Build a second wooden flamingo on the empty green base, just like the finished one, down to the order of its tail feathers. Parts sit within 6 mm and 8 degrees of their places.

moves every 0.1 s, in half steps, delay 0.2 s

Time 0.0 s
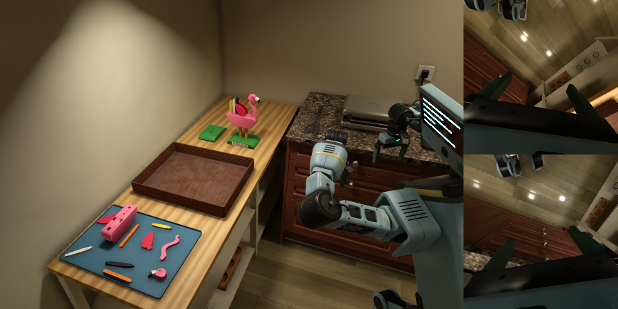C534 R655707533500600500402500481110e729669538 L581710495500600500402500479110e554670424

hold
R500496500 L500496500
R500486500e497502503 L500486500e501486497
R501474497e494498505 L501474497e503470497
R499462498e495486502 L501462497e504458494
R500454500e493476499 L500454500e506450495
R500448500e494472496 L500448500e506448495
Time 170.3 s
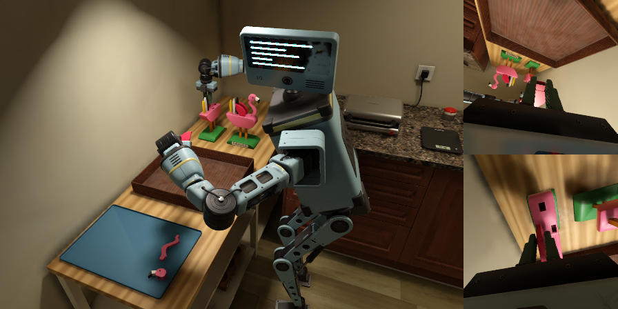C534 R455704680501600501590500456017e530651671 L437684526502564577400500502018e481668425

R500440500e497474493 L506514528
R500430500 L509522540
R502428499499498498500 L512526552
R501428497497496499500 L515530557
R499430487494488501500 L515530557
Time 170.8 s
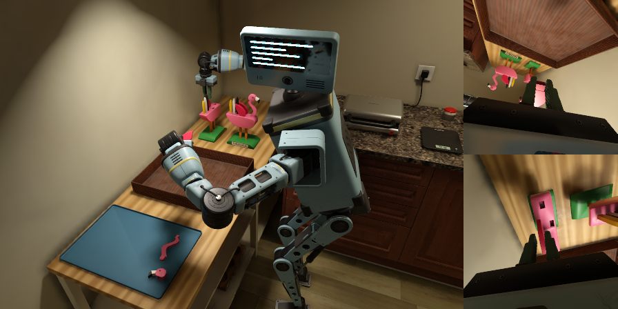C534 R455694680501600501590500456017e530646670 L438687532502564577400500502018e479669428

R498436466489468500500 L514528551
R495442441484452503500 L510522542
R491454416481446506500 L508516532
R491464401482446508500 L505510522e492498512
R489472393482446508500 L502504510
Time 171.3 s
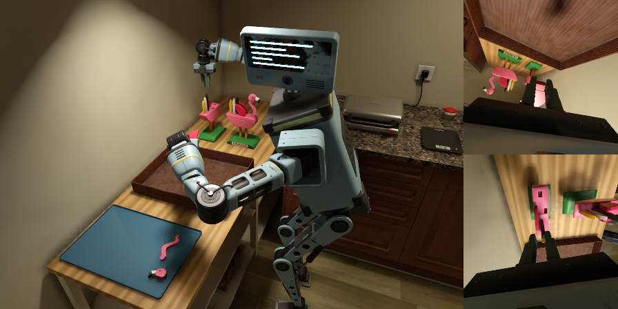C534 R454674671500600491598498481017e527639665 L442695547502564576400500502018e473673437

R489478389481448511500 L501500502
R488484385481450511500
R488488385482452513500e483498486
R487492383482452515500
R489494384483454516500
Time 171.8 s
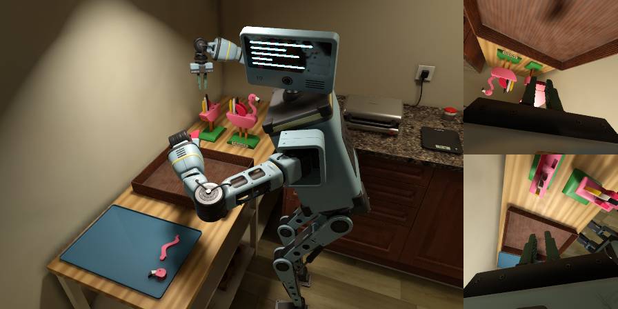C534 R451668641500597474595508529017e523638662 L442696549501564576400500502018e473673438

R489500384483456516500
R488500385484456518500
R487504383483456521500
R489506382484456523500
R489510384484458523500
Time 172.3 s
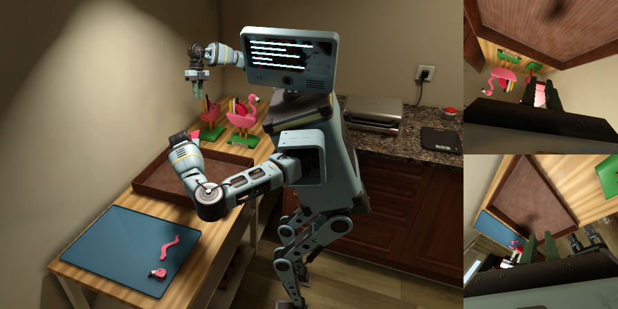C534 R448667610499592460572529563017e516641657 L442696549501564576400500502018e473672438

R489512384483458525500e466518469
R488518387483458525500e471520469
R490522390484458527500
R492528399483460530500
R492534414486464526500
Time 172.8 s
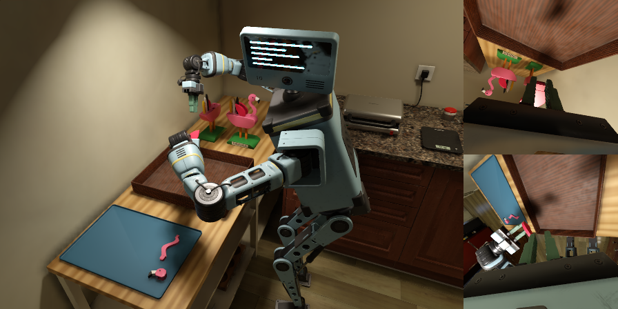C534 R446670582498585447538550578017e509645650 L442696549501564576400500502018e473673438

R494538439489474520500
R496532462492486512500
R499516483
hold
hold
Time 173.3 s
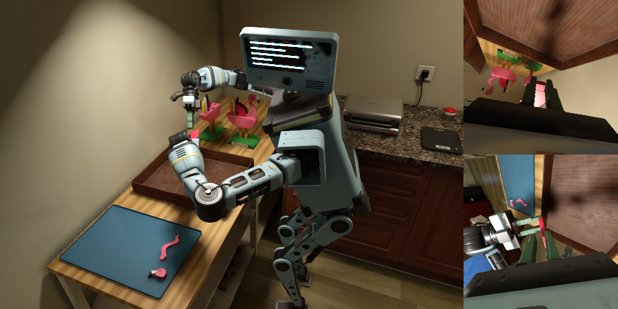C534 R444679561498577437503563577017e502655643 L442696549501564576400500502018e473673438

hold
hold
R499512503500498500513
R499524503500496500500
R499532492
R499532478
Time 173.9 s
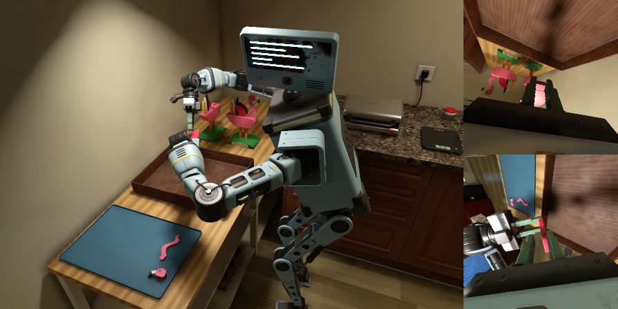C534 R444680561498577437503563577030e502655643 L442696549501564576400500502018e473673438

R499530474
R500522480
R500512489
hold
hold
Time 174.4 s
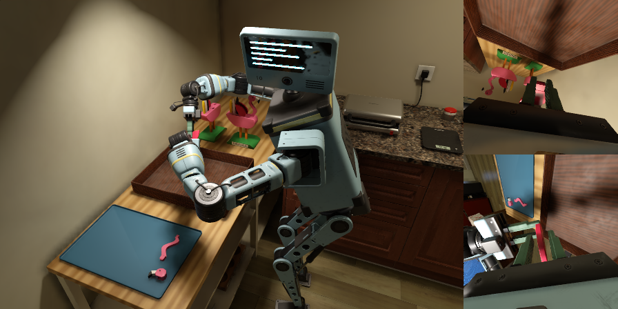C534 R444687556499577437502563577030e501659641 L442696549501564576400500502018e473673438

hold
R500500500500498500470
hold
hold
hold
hold
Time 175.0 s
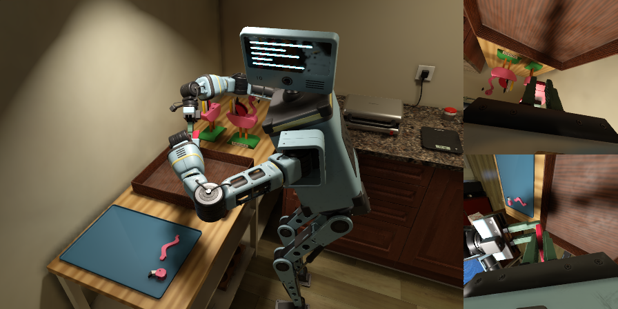C534 R444687556499577436502564577010e501659641 L442696549501564577400500502018e473673438

hold
hold
hold
L500500500499500498521
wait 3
R500506511501504497500 L500494491
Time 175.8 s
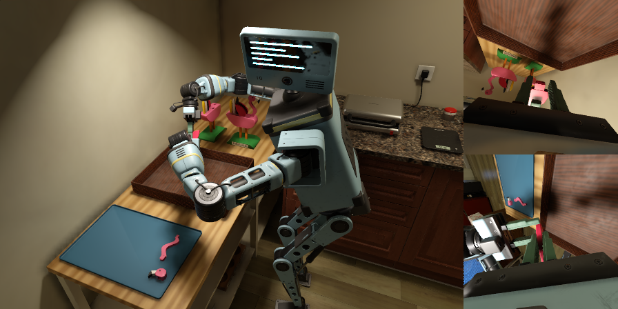C534 R444688556499577437502563577009e501659641 L442696549502565576400500502039e473673438

R501518532503512492500 L499482478
R504524557510522482500 L497476464498500501500
R509516579514536474500 L496476453491502504500
R514502595518544468500 L492482438485504507500
R518492604518548468500 L485494423479506507500e519474469
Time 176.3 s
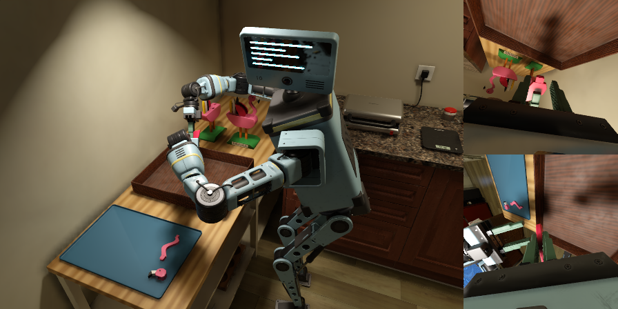C534 R445691563499579439513560579009e503659644 L442693545502565576400500502039e474672435

R519486605519548469500 L480510412476508506500e521478469
R519482605519546474500 L479518411477508508500
R519482605520546476500 L478528411476508506500
R520480607520546476500 L476530412476508506500
R521480609519548478500 L477536414476508506500
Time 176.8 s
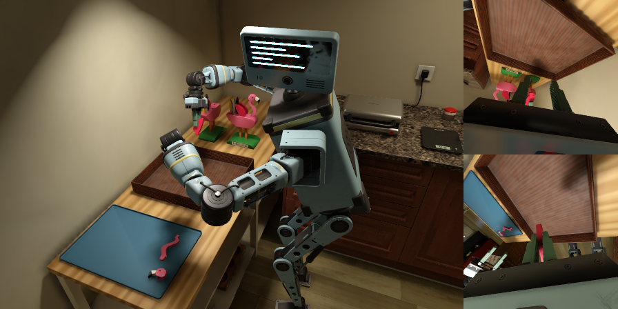C534 R449689593499590456564535569009e515650658 L438693521501579562401495509039e481667426

R521480609518548481500e543472531 L476540417478506505500
R522480611519548483500e543474527 L476542417478506505500
R522482611518548485500e539478524 L476546417478508505500e513498485
R521486609518550485500e536484521 L475550419478508505500e510498489
R519486610518550487500e537482518 L474546422478508505500
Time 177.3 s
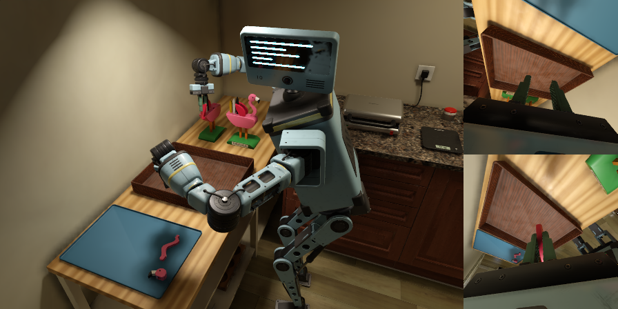C534 R454684619500595470591513541009e524645665 L433702500501589546402493516039e485667421

R522494611519550489500 L477554425477508504500
R522494613518550492500 L477556425477510504500
R521498614518550492500 L478558427477510504500
R520504612519550494500 L479560428477508504500
R520510612518546496500 L479564435477508504500
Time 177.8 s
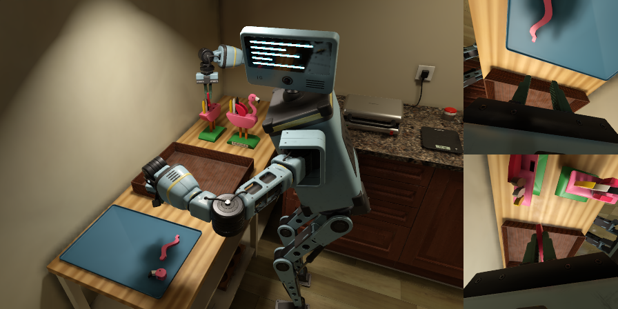C534 R460681652500599488600499491009e535641671 L426718477501597525404494527039e488669418

R519520614516540497500 L480568441477508504500
R511536592511530500500 L483570453479508503500
R498554549 L490568467481508502500
R489560509503502501500 L494562483485506500500e492508510
R483552481e490512498 L498548495e494506507
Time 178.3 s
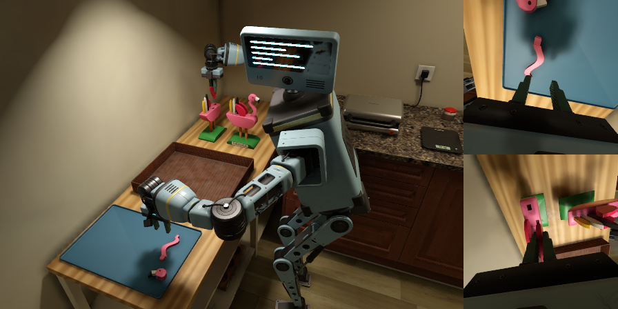C534 R464687680501600500590499456009e539645674 L422736461501600505407499536039e487673420

R485534476 L499530498
R493514485
L501502502
L501500502
hold
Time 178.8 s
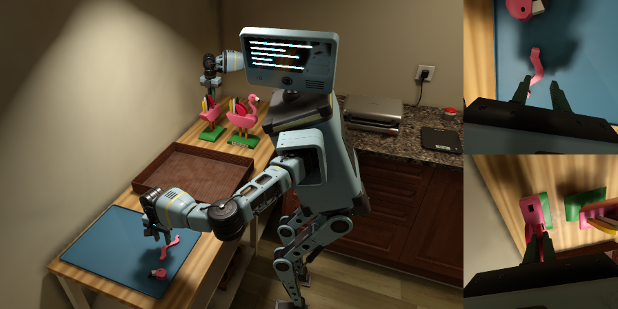C534 R461697677501600501590500457009e537647674 L421745459501600500407501538039e486674421

hold
R499504498499500498500 L504518494
R501508497 L506536489501500502500
R501510497 L504544489
R501510497 L500536496
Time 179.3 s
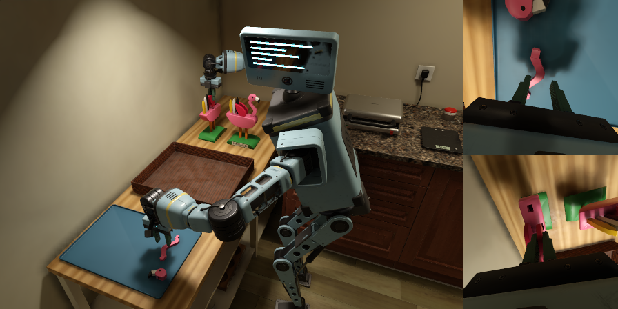C534 R461698677502600501590499457009e537647674 L422748458500600500407500538039e487676421

R502518499 L500522500
R500524500
R500516500
L500500500
hold
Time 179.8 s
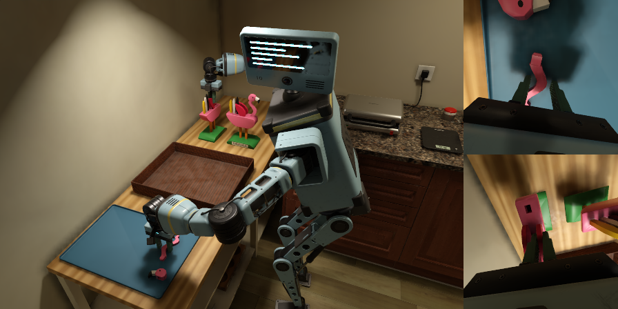C534 R462702676502600500590499457009e537649675 L422754458500600500407500538039e487678421

hold
hold
R500504500 L500500500500500500461
R499510498
R499512498
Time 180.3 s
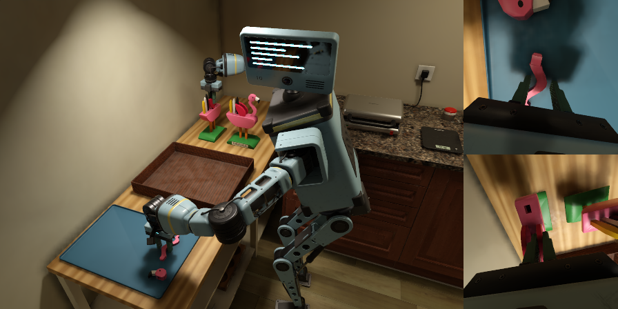C534 R462702676501600501590499457009e537649675 L422754458500600500407500538039e487678421

R499510498
R499506498
hold
hold
R499502498500500500510
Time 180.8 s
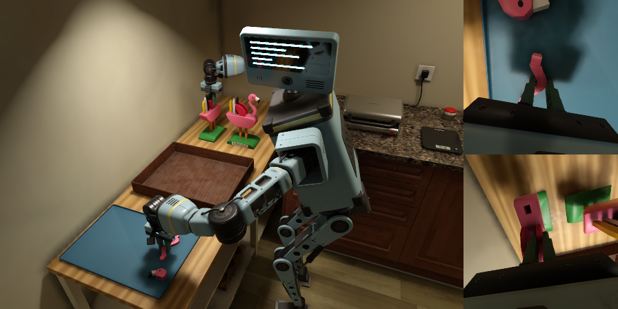C534 R462704676502600501590499456009e537650675 L422754458500600500407500538021e486678421

R499502498500500500508
R500502500
hold
hold
R500484500 L500490500
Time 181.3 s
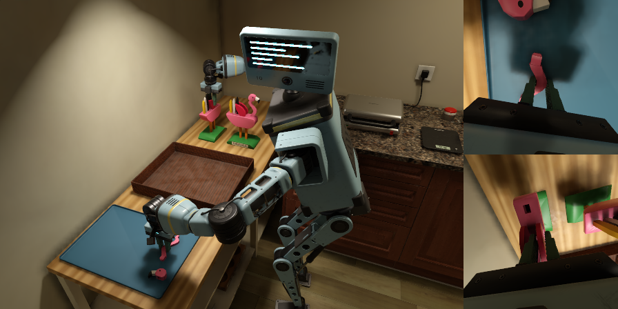C534 R462704676502600501590499456017e537650675 L422754458500600500407500538021e487678421

R500458500 L500474500502500499500
R499436498 L501456508506498499500
R502428499 L506446517513494499500
R502426499 L509440533519492498500
R501428497497496499500 L512438552525490497500
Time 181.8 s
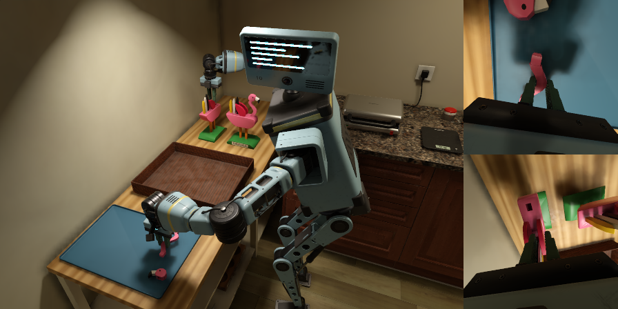C534 R461695676501600501590499457017e537647674 L423747459500600503407499537021e487676420

R497432484492482497500 L514440566527490497500
R492438464485462496500 L517446571525490497500e499486498
R487448438481448497500 L517452576524490496500
R485458417479442498500e468478473 L517456578524490496500
R481466403478442499500 L519458581524492496500
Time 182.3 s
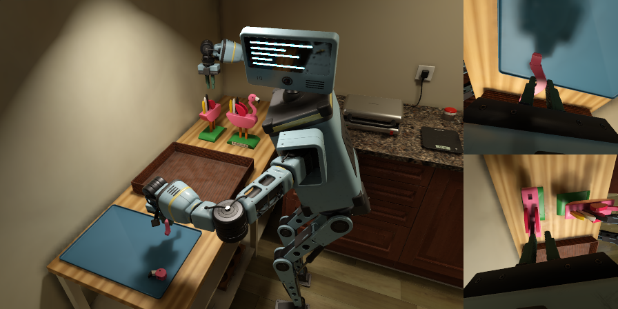C534 R460675668504600492598494480017e532640669 L426730477500596527404493525021e489672418

R480472397477444502500 L519460581524492496500
R478482394477446504500 L519462581522492495500
R479486391478448505500 L520460583522492495500
R479490391476450506500 L521462585522492495500
R479492391475452509500 L520464583522492495500e484498518
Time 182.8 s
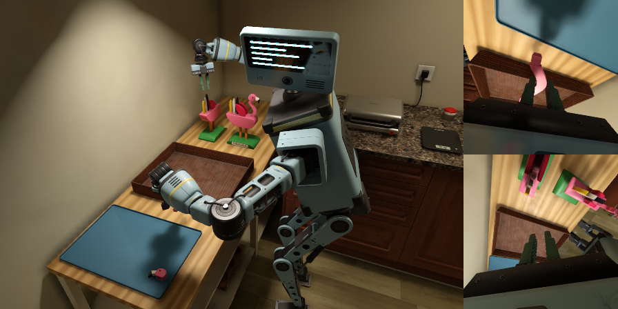C534 R455669644510597477596497528017e524637662 L430720497501589545402492517021e487672420

R478496389476452511500 L520462583522494495500e482496519
R480498388476452511500 L520460583521494493500
R482502387474454512500 L520462583519494494500
R482500387474454516500 L518460584520494495500
R483508389474454516500 L520462583519494494500
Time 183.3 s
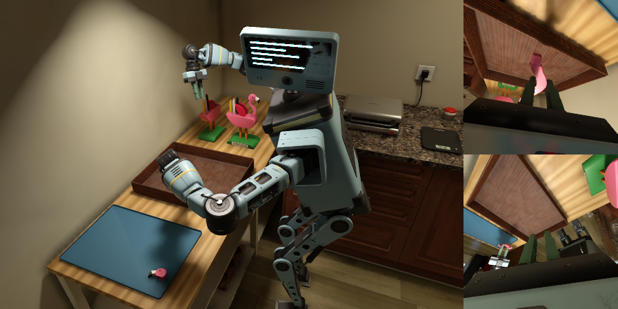C534 R450667611517590461570517569017e511640651 L435709522501578563400495508021e481673427

R483510389472456517500e465518457 L520460583517494494500e476498535
R485514388471456519500 L518460575515496495500e478494534
R486518392472458521500 L517464567514496496500e481496531
R492526399472458521500 L513472553511496495500e484498527
R497530405471460524500 L509478540507498497500
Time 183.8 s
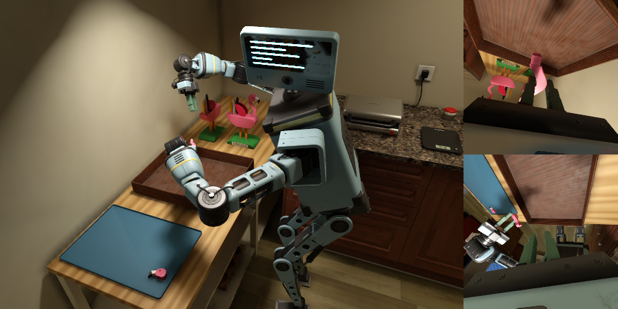C534 R446669584521583448536543583017e504644641 L440700542501568573400498503021e476673434

R502532422474466520500 L504484524506500499500
R507536447482478515500
R507526471491490509500
hold
R502500499500500500500
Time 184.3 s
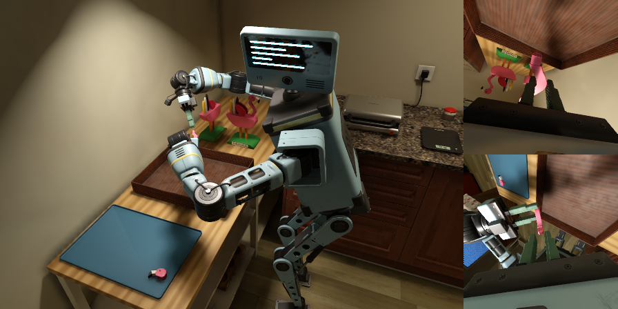C534 R447678563524575438503563578017e498654634 L441695549501564577400500502021e473673439

hold
hold
R499502498500500500515
R502512490502500499500
R507524481
R510534474503500501500
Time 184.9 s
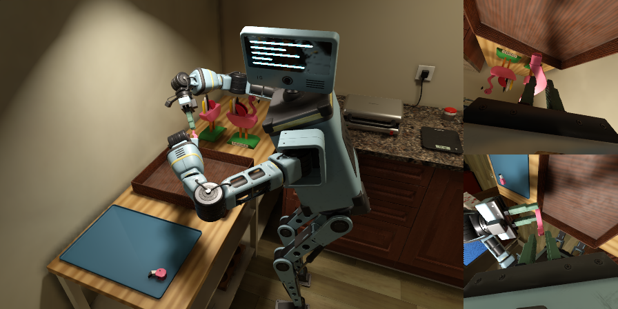C534 R447678563524575438502563577027e498655634 L441696549501564577400500502021e473673439

R511538471
R509534472
R508526479
R505514487
hold
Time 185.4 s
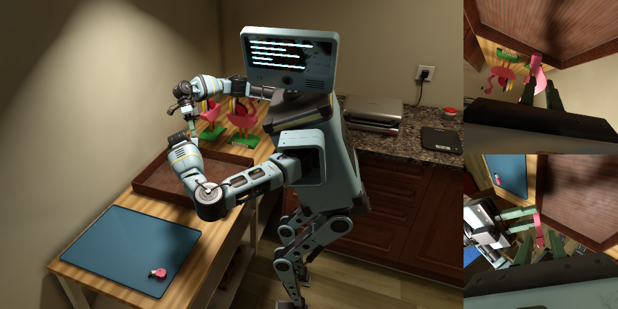C534 R449687556524576439502562578032e497659633 L441696549501564577400500502021e473673439

R500500500
hold
R500500500500500500468
R500500500
hold
hold
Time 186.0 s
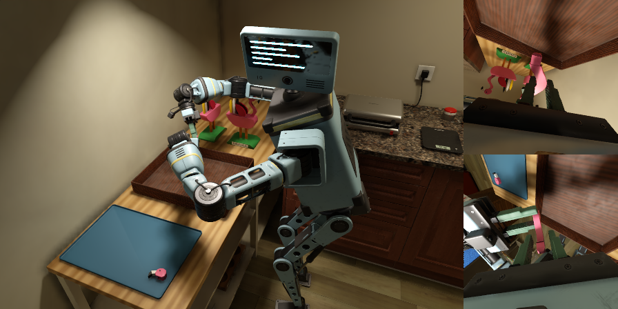C534 R450688555524576439502562578030e497660633 L441696549501564577400500502021e473673439

hold
hold
L500500500497500499540
L500500500497500499540
L500500500500500500540
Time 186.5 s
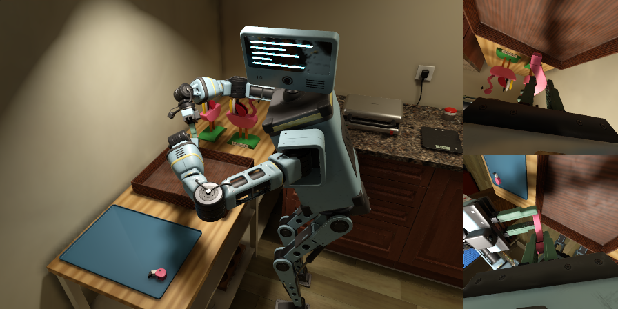C534 R450688555524576439502562578012e497660633 L441696549501564577400500502023e473673438

L500500500500500500529
L500500500500500500500
hold
R500506511501504497500 L500494491
R501518532506510493500 L501482478
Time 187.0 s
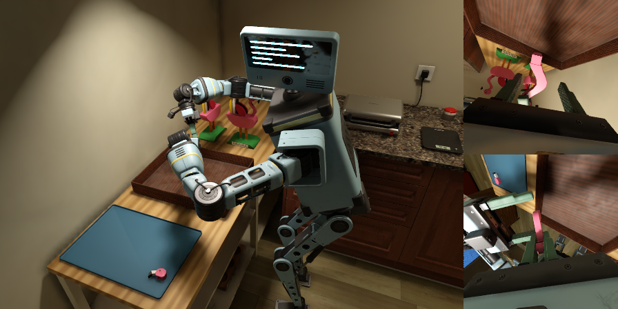C534 R450688555524576439502562578012e497660633 L441696549501564577400500502074e473672439

R502518558512522488500 L499474463498500501500
R505504583519534483500 L496474451492500501500
R506486600520542480500 L493480435485500500500
R508474606520544480500 L489490417482500499500e524476461
R510466605520544480500 L486502405480502500500e529480456
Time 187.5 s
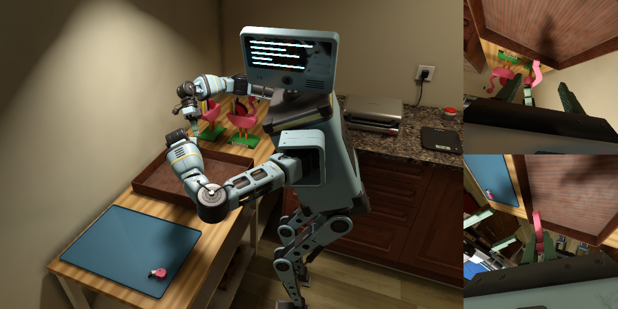C534 R451690572519580443528551581012e503658644 L440690538501568573400500502074e476669433

R509458603520542482500 L484512402481502502500e531486457
R510456605519542483500 L482518403481500502500
R511454607515542484500 L482520403480500500500
R512456609515542484500 L482524403480500500500
R511456607515542484500e543464531 L481526405481500502500
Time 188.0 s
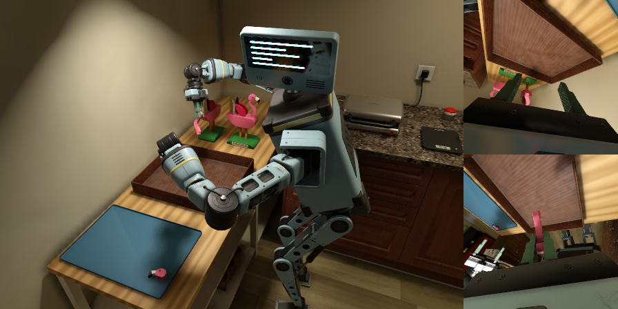C534 R453679600512586451566530569012e515649658 L437693512501580560400500502074e484666422

R511456607514542487500 L481530405481500502500
R513456606514542487500 L481532405481500502500
R513460606512544488500 L480534406482500499500
R511460607513544490500 L480534406482502499500
R512462609513544490500 L480536406481500502500
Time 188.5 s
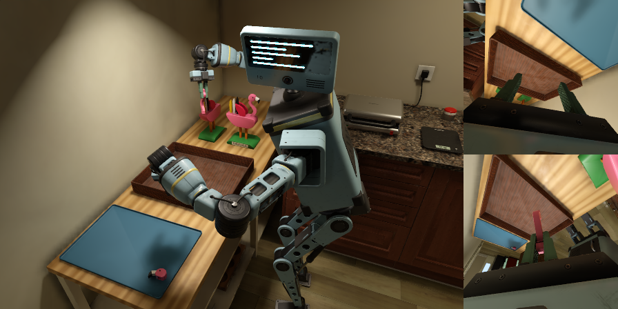C534 R456669626505591458589514543012e523643664 L433700488500588547400499502074e491666416

R512464609511546491500 L482538407481500502500e518498485
R513468611509546491500 L480540408483500501500e518494485
R514472608509546491500 L481540410483500501500
R514478608509548491500 L481544410481500502500
R512478609510550493500 L480544412481500502500
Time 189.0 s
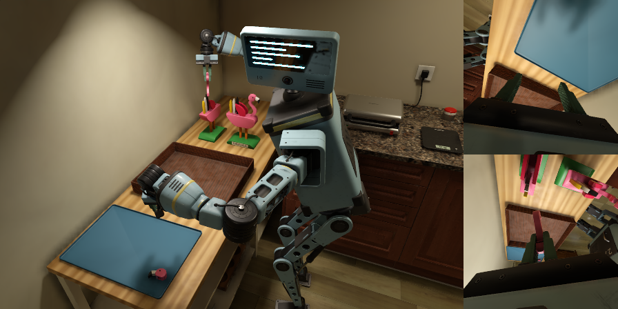C534 R459659656498594466600503503012e530637667 L428710463501595533400500503074e496666412

R511494607508550494500 L481550414480500500500
R510510601507546497500 L482552416480500500500
R507534578505532498500 L484556420480500500500
R504558542504514498500e515520519 L483560422479500503500
R500572515 L486566434479500503500
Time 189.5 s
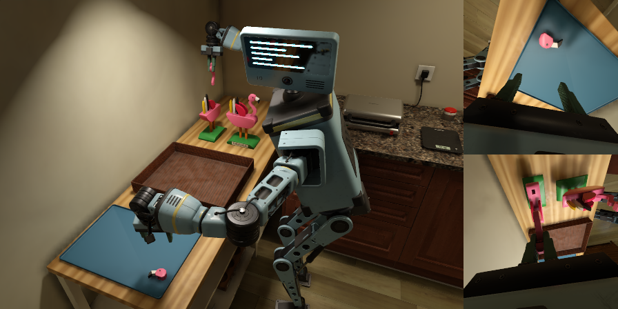C534 R462658684490596476592499460012e531635666 L424723439501599516400500504074e498668410

R499570503 L490566454481500502500
R498568501 L495560474485500500500
R498568501 L496548491
R500564500 L499532498
R499558498 L501514502
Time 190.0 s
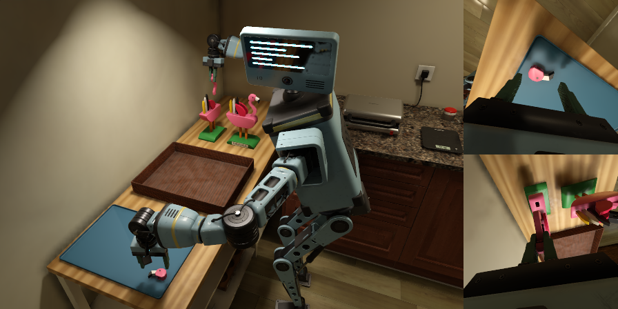C534 R462676687490597477590499457012e536642672 L422739426500600500400500504074e496672412

R500542500
R500520500 L500500500
R500504500
hold
hold
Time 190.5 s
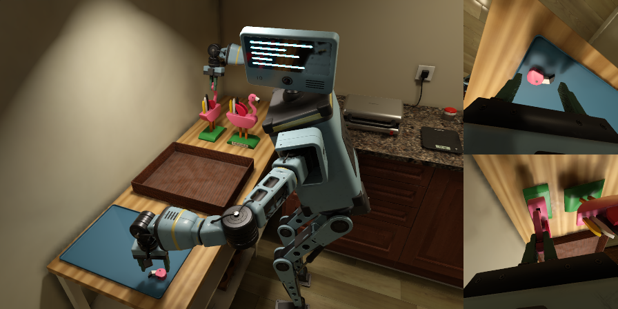C534 R462687687490597477590499457012e539648675 L422742426500600499400500504074e496673412

hold
R501506502500502500500 L500516504500498500500
R503514501501504502500 L499530507503494501500
R502522499 L500538504e494506505
R502522499 L501536502
R500514500 L499534503500498500500
R500506500 L500530500
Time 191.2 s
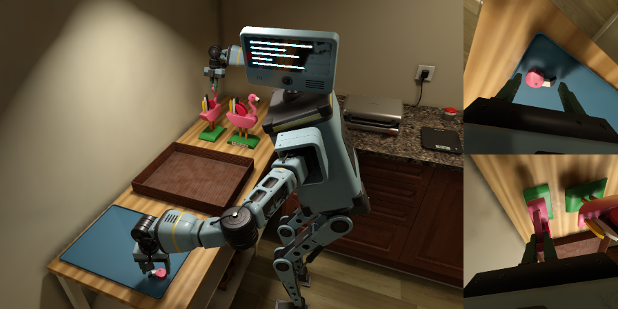C534 R463690687489597478590500455012e540649676 L422748427500600500400500501074e495674413

L500518500
R500500500 L500506500
hold
hold
R499506498 L500500500500500500460
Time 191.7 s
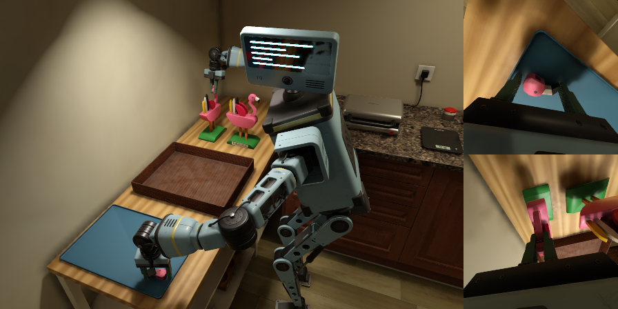C534 R463692687489597478590500455012e541650677 L422754427500600500400500500074e494676414

R499510498 L500500500500500500460
R497514499 L498500501500500500460
R497512499 L498502501500500500490
R497508497 L500500500500500500490
L500500500500500500490
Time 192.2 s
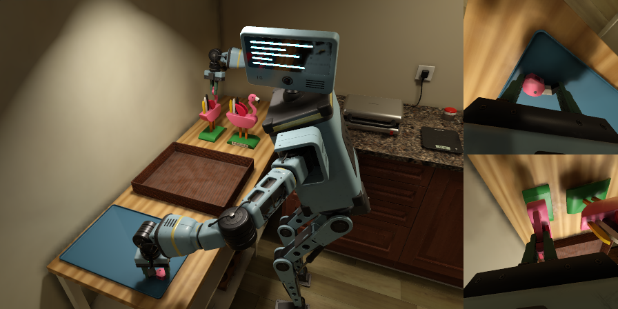C534 R462694687489597478590500455012e541651677 L422754427500600500400500501063e494676414

hold
hold
hold
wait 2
R499506498498500501513
hold
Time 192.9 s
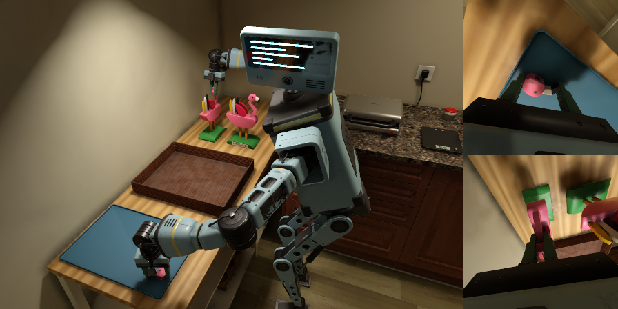C534 R462694687489597478590500455012e541651677 L422754427500600500400500501063e494676414

R500502500
hold
R500486500 L502492499
R500462500 L500474500503500501500
R499442498500498500500 L502454510507498501500
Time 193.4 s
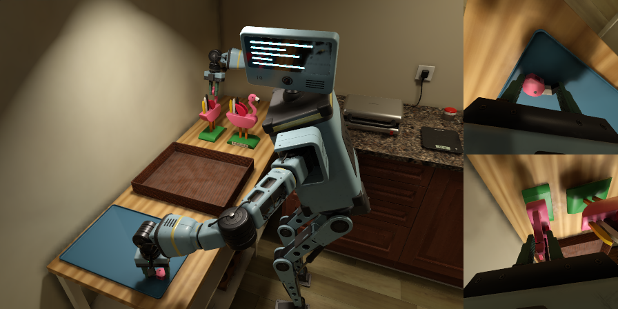C534 R462694687489597477589500455025e541651677 L422754427500600500400500501063e494676414

R501434497500494500500 L507440530514494498500
R500436485498484501500 L511436550521492497500
R495442460495466502500 L514438570523492498500
R488450435494450505500 L518444584525492497500
R485462413494446505500e477480482 L520450592524492496500e503486497
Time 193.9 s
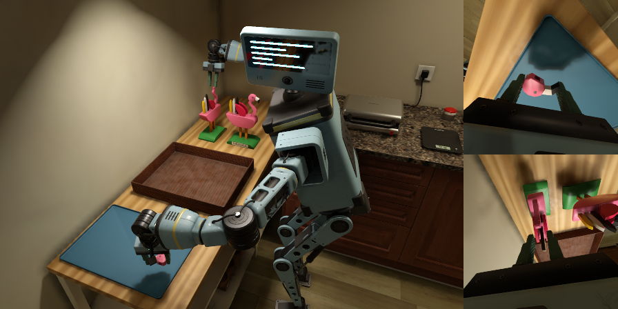C534 R462677683491596474595500468025e537645673 L424738437500599514400500495063e497672411

R483474398492448506500e479484483 L521454596523492496500
R480482393491450509500 L522458598523492496500
R479488391491452509500 L522460598522492495500
R479490386489452509500 L520460598522492495500
R479498386489454509500 L520464598520494495500
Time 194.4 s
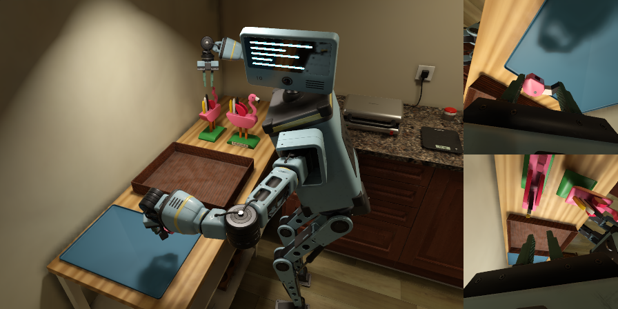C534 R458671659498594465599506511025e532642670 L428727461500595533401504489063e498671410

R479500386489456509500 L521466600520494495500e485494511
R481500386487456510500 L521464600520494495500
R481502386486458513500 L521464600520494495500
R481506386486458513500 L521466600518494496500
R483508385486458513500 L521466600518494496500
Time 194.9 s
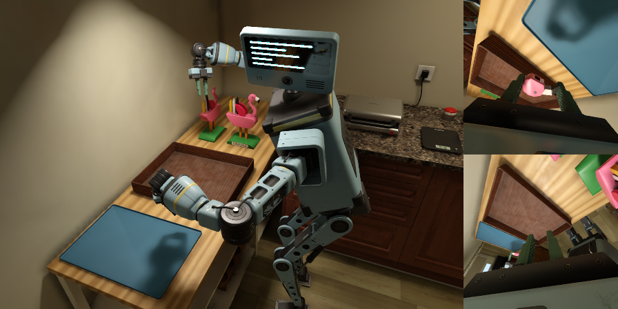C534 R453670628507590457585518550025e522642663 L433717488501587549402511484063e494670413

R484510387486460513500 L522466598517494494500
R484512387485460516500e456508456 L522466598517496494500
R484514387483460516500 L521466600518496496500
R485518388483460516500 L521464600518496496500
R487524388483460516500 L521466600515496495500e462496543
